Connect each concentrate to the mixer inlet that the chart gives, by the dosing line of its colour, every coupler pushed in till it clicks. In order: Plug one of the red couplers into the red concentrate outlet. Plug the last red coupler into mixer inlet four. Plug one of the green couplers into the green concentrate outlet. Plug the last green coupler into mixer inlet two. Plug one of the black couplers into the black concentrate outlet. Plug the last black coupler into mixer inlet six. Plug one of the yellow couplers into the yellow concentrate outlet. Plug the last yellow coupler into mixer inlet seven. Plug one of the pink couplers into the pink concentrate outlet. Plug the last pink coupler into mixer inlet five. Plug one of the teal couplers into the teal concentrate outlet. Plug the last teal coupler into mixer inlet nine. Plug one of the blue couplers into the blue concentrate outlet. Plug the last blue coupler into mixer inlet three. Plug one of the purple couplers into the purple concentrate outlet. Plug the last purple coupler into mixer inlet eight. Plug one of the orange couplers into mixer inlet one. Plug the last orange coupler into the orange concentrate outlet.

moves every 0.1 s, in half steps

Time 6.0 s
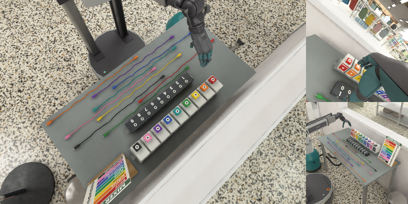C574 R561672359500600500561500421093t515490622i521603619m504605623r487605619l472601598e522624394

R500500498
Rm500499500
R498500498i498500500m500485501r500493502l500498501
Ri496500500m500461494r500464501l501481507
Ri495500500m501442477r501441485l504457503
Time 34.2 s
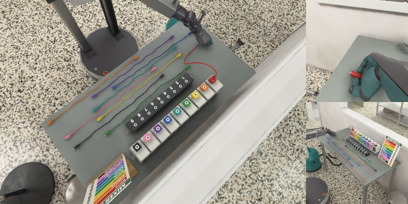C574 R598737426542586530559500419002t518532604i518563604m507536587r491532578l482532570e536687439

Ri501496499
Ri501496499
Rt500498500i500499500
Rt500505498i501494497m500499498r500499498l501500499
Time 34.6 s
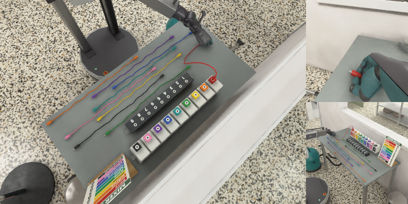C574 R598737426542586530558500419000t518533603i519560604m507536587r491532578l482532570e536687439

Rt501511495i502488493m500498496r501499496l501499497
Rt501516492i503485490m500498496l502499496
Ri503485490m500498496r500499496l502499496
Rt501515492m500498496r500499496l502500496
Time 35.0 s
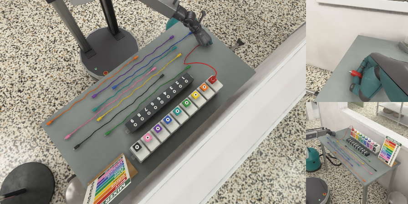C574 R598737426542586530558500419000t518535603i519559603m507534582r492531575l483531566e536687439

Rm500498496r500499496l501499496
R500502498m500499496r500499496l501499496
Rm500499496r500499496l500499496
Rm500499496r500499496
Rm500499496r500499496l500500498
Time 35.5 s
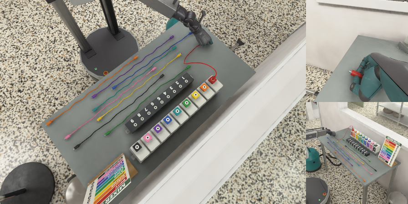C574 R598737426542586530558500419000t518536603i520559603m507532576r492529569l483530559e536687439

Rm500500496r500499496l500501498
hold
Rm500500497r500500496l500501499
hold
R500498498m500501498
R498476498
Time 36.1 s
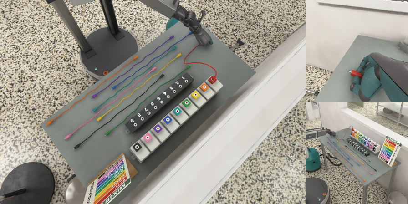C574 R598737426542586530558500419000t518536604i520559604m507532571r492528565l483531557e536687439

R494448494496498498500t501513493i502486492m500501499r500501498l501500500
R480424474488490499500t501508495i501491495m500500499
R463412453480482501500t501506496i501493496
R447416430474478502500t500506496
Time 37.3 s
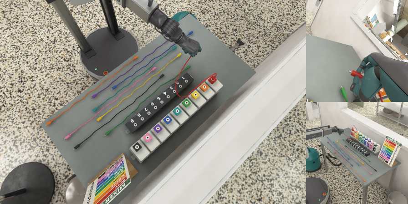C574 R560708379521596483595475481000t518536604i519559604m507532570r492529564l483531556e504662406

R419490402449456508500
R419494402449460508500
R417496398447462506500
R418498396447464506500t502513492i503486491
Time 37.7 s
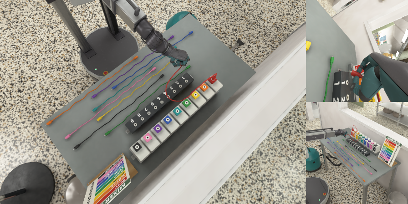C574 R545707360525588459597479513000t518536604i519559604m507532570r492529564l483531556e489662391

R420500392447468506500t501508495i502491494
R426506388450474504500t501507496i502492495
R434512387454478503500t500506497i502492496
R456524388460482503500t500506496
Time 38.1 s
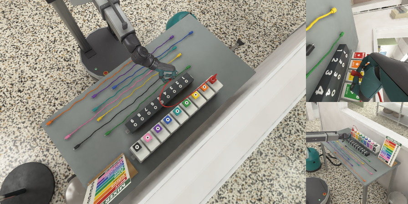C574 R528707334534568435591492540000t518535604i520560604m507532570r492529564l483531556e475666376

R480534396467486506500
R502538422480492504500t500507496i500491495
R514532447t500508495i501489493
R512518473498498502500t501510494i502488492
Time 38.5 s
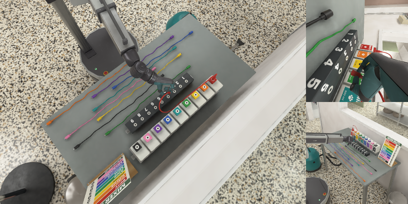C574 R528714320537560429589499545000t518535604i519560604m507532570r492529564l483531556e474674362

R505506490t500506496i502492495
hold
hold
Rt500506497
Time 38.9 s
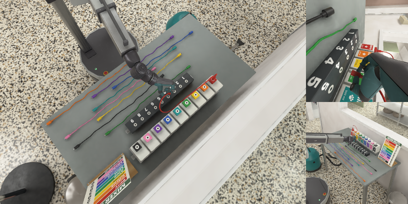C574 R529714319537560429589500546000t518535604i520560604m507532570r492529564l483531556e475674360

hold
R500500500
hold
R500500500
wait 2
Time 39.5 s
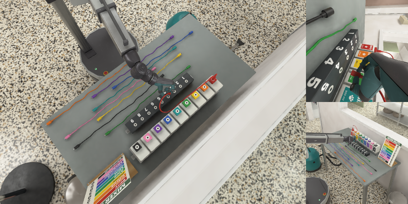C574 R529714319537560429589500546000t518535604i520560604m507532570r492529564l483531556e475674360

R502510498488500493500
R502520496477500486500
R500524496479500488500t500507496i501491495
R498520498486500495500t500506496
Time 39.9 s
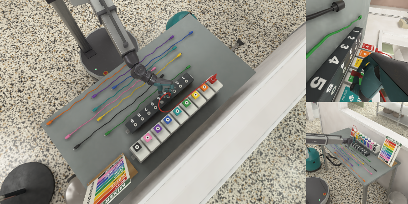C574 R529718318540549422589500546000t518535604i519560604m507532570r492529564l483531556e474681363

R500514500494500498500
Ri501492496
hold
hold
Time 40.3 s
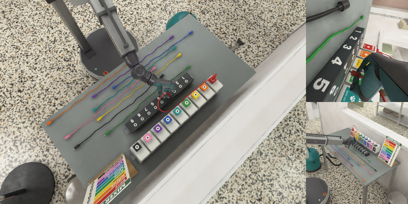C574 R529719319541547422589500546000t518535604i519560604m507532570r492529564l483531556e474683364

R498500496
R498502496
R498506496
R498510498
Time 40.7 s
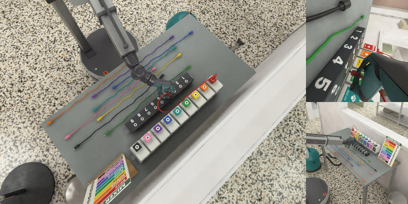C574 R529719318540547422589500546000t518535604i519560604m507532570r492529564l483531556e473684363

R498510500
R500510500
R500510500
R500510500
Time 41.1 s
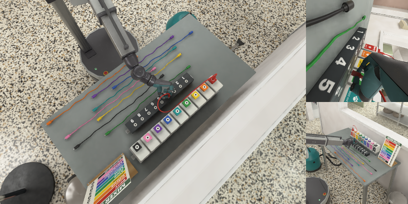C574 R529721318541547422589500546000t517535604i519560604m507532570r492529564l483531556e473685363

R500508500t500507496i502490494
Rt501509495i502488493
Rt502510495i503487492
Rt502512494i503486491
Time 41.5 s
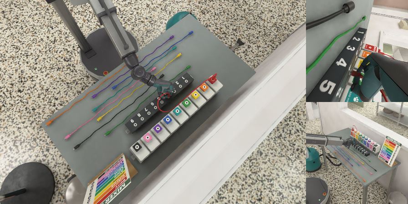C574 R529722319540547422589500546000t517536603i519559604m507532570r492529564l483531556e473686363

R500506496t503516491i504483488
R500510496t503518489i505481486
R500514496t503519488i504480485
R500516496
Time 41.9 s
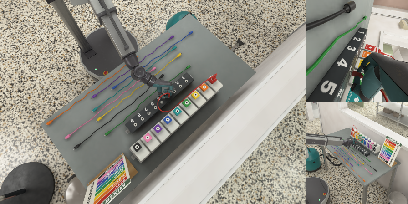C574 R529722319541547422589500546000t516536603i519559603m507532570r492529564l483531556e473686363

R500518496
R500520496
R500516494
hold
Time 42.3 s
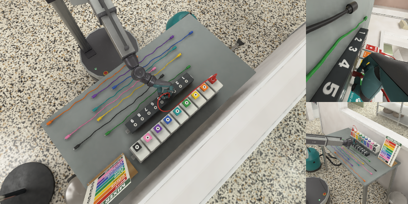C574 R529723319541547422589500546000t515536603i519559603m507532570r492529564l483531556e474688363

hold
R500508496t503510495i502490494r500500499
R500504498t501500500i500500501r500500501
R500502498t500499500i499500500r499500500
R500502498i498500500r500500499
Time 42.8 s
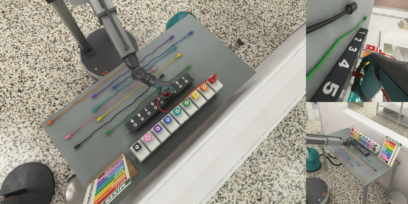C574 R529723319540548422589500546000t515536604i520560604m507532570r492529565l483531556e473687363

Rt500499500i500500499r500500499
R500498500t500498500i500501500
R493486514t500495500i500504500m500500501r500500501l500500501
R484470531t501493501i499506501m500501508r500500503l499500502
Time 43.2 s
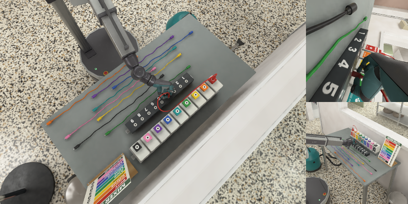C574 R529723319540547422589500546000t515534604i519562604m507532570r492529565l483531556e473686365

R472448550500502500500t502495500i499505501m500501511r499501509l499500507
R464430555502504500500t502498500i499502501m499503513l499500510
R449420536506510502500r499502508l500501507
R435418505512518505500t501501500m500503506r500502505l500501507
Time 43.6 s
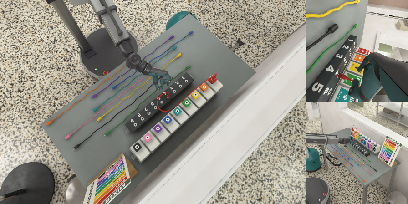C574 R521709330537549421590500543007t517528604i518567605m506534583r492530574l482531565e466674376

R416440464516528507500r500501503l500501502
R405464433519536507500m500501503r500501502l500501505
R400482414521542508500l500501502
R396488410521546508500
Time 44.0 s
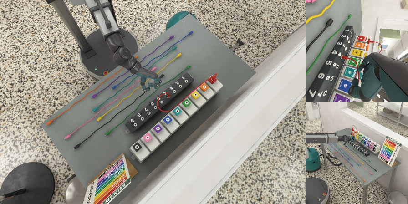C574 R504700321520559422597500525008t518529604i518567605m506536586r492531577l482532569e456661372

R399494408519550507500l500500501
R401496408518554505500
R399500406516558503500
R399500406512558501500l500500501
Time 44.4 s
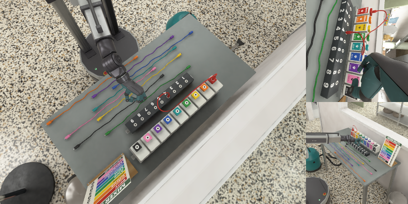C574 R479699301487571430599503484007t518529604i518567605m506536587r492532578l482532570e449656361

R401504406506558498500
R399510406502558496500
R399516406500554494500
R403526408498550494500
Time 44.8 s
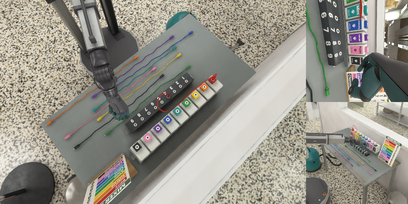C574 R460701285466574441587501451007t518529604i518567605m506536587r492532578l482532570e443657347

R408546415498546496500
R419570426498542496500
R448592450502532498500
R474606472504522500500
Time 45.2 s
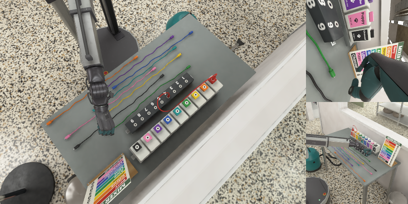C574 R441711270453576454568498427007t518529604i518567605m506536587r492532578l482532570e438669334

R493594489504512500500
R500570496
R502538500
R500514500
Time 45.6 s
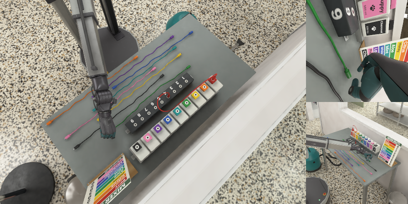C574 R439728268450577459563499422007t518529604i518567605m506536587r492532578l482532570e440681331

hold
hold
R504510500
R506520500502500502500
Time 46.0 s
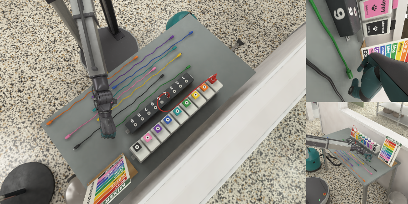C574 R440730268450577459563499422007t518529604i518567605m506536587r492532578l482532570e440682331

R506522500
R504522500
R502520500
R500518500
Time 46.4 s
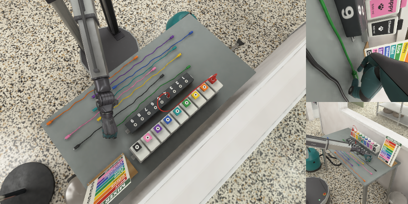C574 R440735268450577460563500422007t518529604i518567605m506536587r492532578l482532570e441685331

R500516500
R500512498
R500508498
hold
R500506500
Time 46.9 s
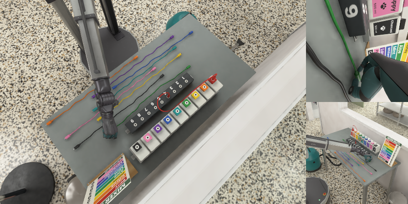C574 R440736268450576460563500422007t518529604i518566604m506536587r492532578l482532570e441687331

Rt500503500i500497500
Rt500505500i501496500
hold
Ri501496500
Rt500502500i501496500
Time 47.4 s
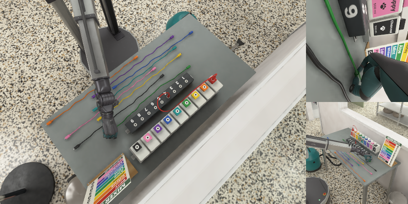C574 R440736268450577459563500422002t518534604i518564605m506536587r492532578l482532570e441687331

Ri501496500
Rt500502500i501495499
Rt500502500
R498508500t500499500i500499500
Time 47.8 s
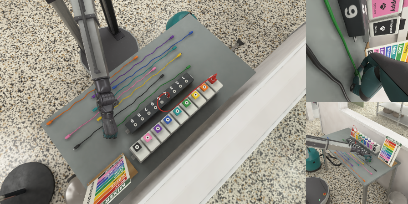C574 R440736268450577459563500422000t517535604i518562604m506536587r492532578l482532570e441687331

Rt501504497i501494497m500500498r500499498l501500499
Rt501510494i502489494m500498496r500499496l501499496
Rt502515491i503485491m500498496l502499496
Rt502513492m500498496r500499496l502499496
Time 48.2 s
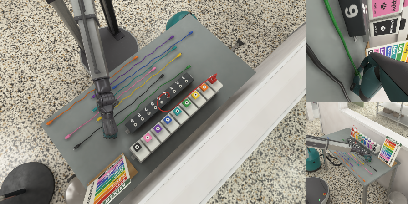C574 R440736268450577460563500422000t517536603i519560603m506535584r492531575l482531567e441687331

Rt502515492m500498496r500499496l502500496
Ri501487494m500498496r500499496l501499496
Rm501499496r500499496l501499496
Rm501499496r500499496l500499496
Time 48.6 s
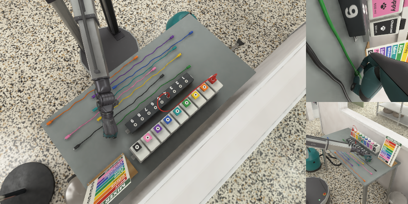C574 R440736268450577460563500422000t517536604i519560603m506532579r492530571l484530562e441687331

Rt503514491m500499496r500499496
Rm500499496r500499496l500500498
Rt503515490m500499496r500499496l500501498
hold
Rm500500497r500500496l500501499
hold
R500492500500500500500
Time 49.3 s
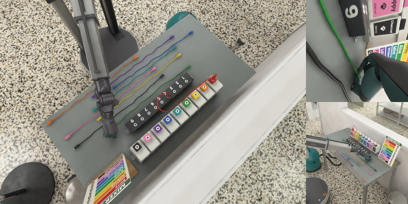C574 R440736268450577460563500422000t517536603i519560603m507531572r492528565l483531557e441687331

R500468500m500501498r500501498
R506434502496504494500t502513491i502489494l501500500
R516406507491510483500t502509495i501493497m500501498r500500498
R527386512488516473500t502507496i501496498
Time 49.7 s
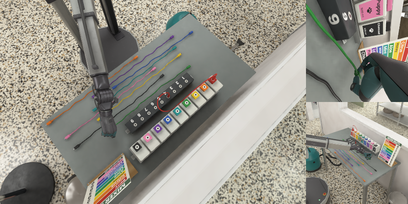C574 R442724269453578459560494420000t518536604i519560604m507532570r492529564l483531556e441678333

R535378517487520465500i501494498
R543378521485522459500t501509494i502492496
R545380521485524455500t501511493i502490495
R552384526488524449500t501512492i502489493
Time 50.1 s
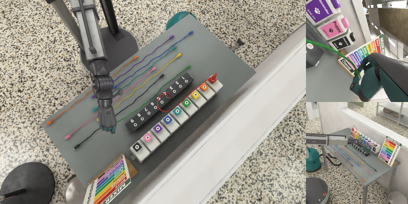C574 R449702272467584457545474415000t519536603i519561604m507532569r492528564l483531556e444659341

R566394531490524447500t501514492i502487493
R579408538490522445500t502515491i503486492
R591422543492520441500i502487492
R599440545498518440500
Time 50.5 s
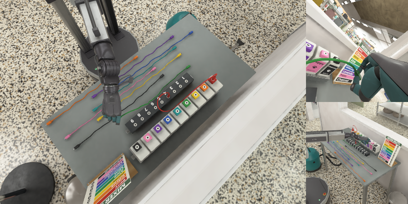C574 R467680280497588453513454412000t518536603i519560604m507532569r492528564l483531556e453646351

R605454548502516440500t502515490
R610466552504514440500
R612476553506514440500
R614484553508512442500
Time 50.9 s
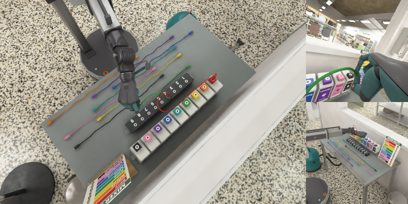C574 R491671291529584454483457411000t516537602i525559604m507532569r492528564l483531556e466641361

R614492553510512445500t505514492i497486491
R616498553512510447500
R617504549514508451500
R617516547515506455500i502486491
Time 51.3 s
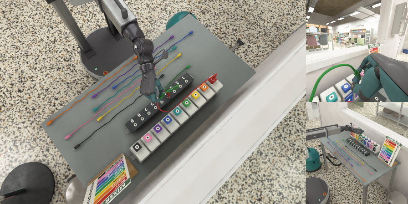C574 R516670302555571456463474411000t519537604i519560604m507532569r492528564l483531556e482643369

R613532543517506461500
R596554529516508469500t502515489i503487492
R571578511518508477500
R544584499515506485500
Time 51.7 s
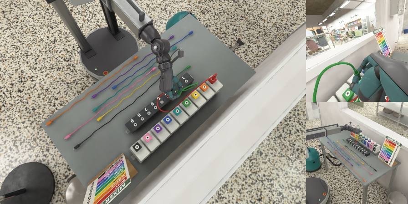C574 R537680308568561460454494412000t520536604i519560604m507532569r492528564l483531556e497651372

R525572494511504493500
R510548495
R502520496t500514491i502489494
R498506498502500500500t500510494i501493497
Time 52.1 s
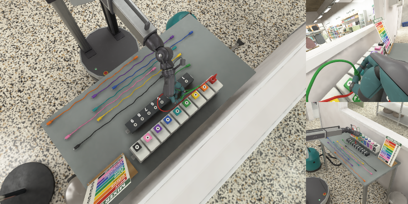C574 R540691307570560462452500412000t520536604i519560604m507532569r492528564l483531556e501660370

Rt500507496i501496499
Ri501496498
Ri501495497
Ri501494497
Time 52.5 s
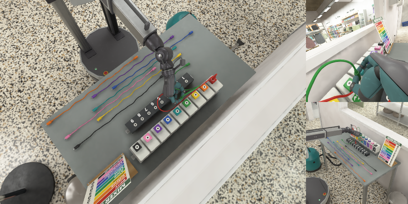C574 R540691307570561462452500412000t519536604i519561605m507532569r492528564l483531556e501659370

R502500498
R521502494
R539506487498500498500
R543510483
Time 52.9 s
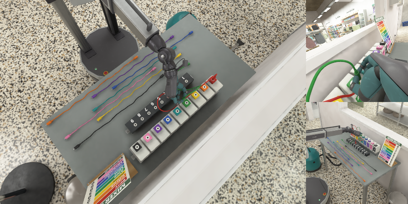C574 R543691306570561462452500412000t519536604i519561604m507532569r492528564l483531556e504660369

R535512487498500498500
R521508492
hold
hold
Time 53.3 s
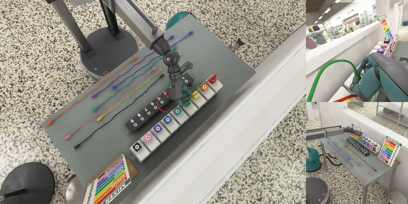C574 R549693304570559461452500412000t519536604i519561604m507532569r492528564l483531556e509662367

hold
hold
hold
hold
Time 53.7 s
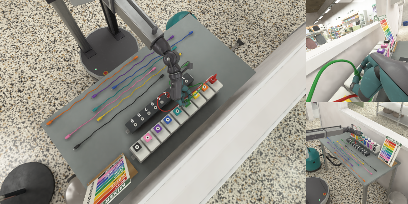C574 R549693304571559461452500412000t519536604i519561604m507532569r492528564l483531556e509662367

hold
Rt500507496i501494497
hold
hold
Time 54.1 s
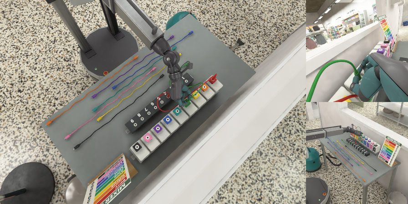C574 R549693304571559461452500412000t519536603i519561604m507532569r492528564l483531556e509662367

R500504500
R500510498
R500512498
R498512498
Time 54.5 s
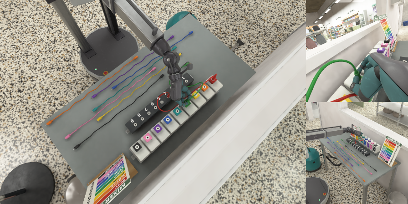C574 R549695304571559461452500412000t519536603i519561604m507532569r492528564l483531556e509663367

R498512498
R498510498t499508496i501491495
Rt499510496i502490495
Rt499511495i502489494
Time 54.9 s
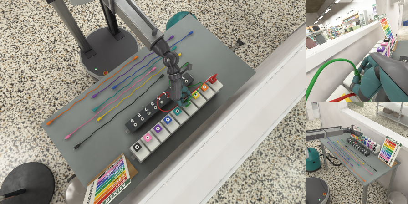C574 R549696304571559461452500412000t519536603i519560604m507532569r492528564l483531556e509664367

Rt500513493i503488493
Rt501515492i503487492
R500508496t501520488i503482488m500500501
R498512494t501521487
